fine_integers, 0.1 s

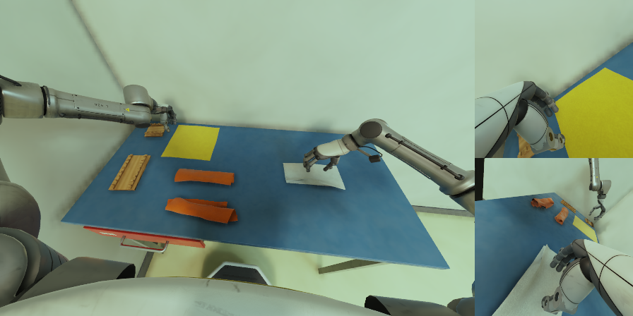R 564 -290 186, 0 0 -100, -1 100 0, 57, tips 13 14 134, 25 88 135, 7 88 135, -11 88 131. L 725 406 230, -1 0 -100, -100 0 1, 43, tips 14 -21 134, 25 -80 135, 7 -80 135, -12 -81 132. Base. Head 6 50. Camera 133 9 736, 64 7 -77, 11 -99 0
56447,-28963,18601,98,-31400,20,5737,1261,1418,13401,2497,8755,13534,676,8795,13520,-1145,8835,13123,72457,40558,23034,22185,-22084,-148,4320,1371,-2099,13410,2459,-8034,13535,658,-8045,13533,-1164,-8091,13175,0,0,0,1056,8736

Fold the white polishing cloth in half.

55948,-28916,16713,299,-31401,-64,5036,1261,1618,13401,2497,8555,13534,677,8646,13518,-1146,8626,13122,72470,40551,23037,22189,-22089,-157,4365,1396,-2051,13413,2457,-8039,13532,656,-8051,13529,-1162,-8097,13172,-6,-5,0,1072,8739
